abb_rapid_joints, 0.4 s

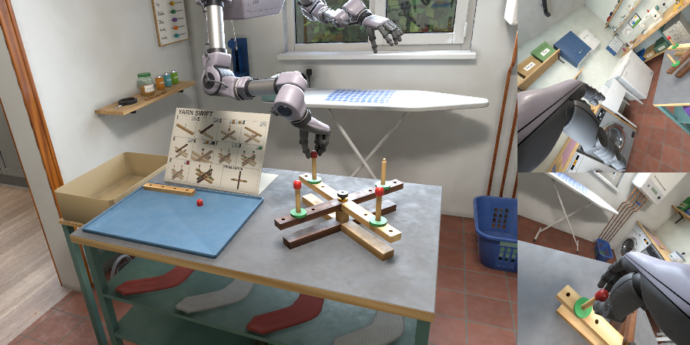R joints 6 17 92 54 -87 -71, 432 -270 193, -1 2 -100, 28 96 2, 24, tips 15 27 124, 22 67 125, 5 66 125, -12 43 56, -28 40 51. L joints -32 61 139 13 -36 27, 419 318 436, 42 2 -91, -80 47 -36, 96, tips 15 12 123, 26 -105 124, 5 -106 125, -16 -106 122, -40 -102 103. Torso joints 730. Base. Camera 1068 -1347 691, -57 71 -41, 80 60 -7
T_ROB_R: MoveAbsJ [5.8,17.1,92.3,53.8,-86.8,-71.4], vmax, fine, tool0;
T_ROB_R: g_MoveTo 24.1;
T_ROB_R: Set_thumb [14.7,27.3,123.7];
T_ROB_R: Set_index [22.2,66.6,125.3];
T_ROB_R: Set_middle [5.0,66.1,125.4];
T_ROB_R: Set_ring [-11.7,42.7,56.3];
T_ROB_R: Set_little [-27.7,40.0,51.0];
T_ROB_L: MoveAbsJ [-31.8,60.9,138.7,12.6,-35.6,27.5], vmax, fine, tool0;
T_ROB_L: g_MoveTo 96.0;
T_ROB_L: Set_thumb [15.0,12.0,123.1];
T_ROB_L: Set_index [25.9,-105.4,124.4];
T_ROB_L: Set_middle [5.0,-106.2,125.3];
T_ROB_L: Set_ring [-16.1,-106.3,121.7];
T_ROB_L: Set_little [-39.7,-102.0,103.2];
Set_torso [729.7];
Set_base [0.0,0.0,0.0];

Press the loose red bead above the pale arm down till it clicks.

T_ROB_R: MoveAbsJ [4.5,18.9,95.1,56.8,-85.7,-70.8], vmax, fine, tool0;
T_ROB_R: g_MoveTo 26.6;
T_ROB_R: Set_thumb [14.7,26.1,124.7];
T_ROB_R: Set_index [21.9,67.0,125.3];
T_ROB_R: Set_middle [5.0,67.5,125.4];
T_ROB_R: Set_ring [-11.4,39.8,65.4];
T_ROB_R: Set_little [-27.4,37.7,59.0];
Set_base [0.1,0.0,0.0];
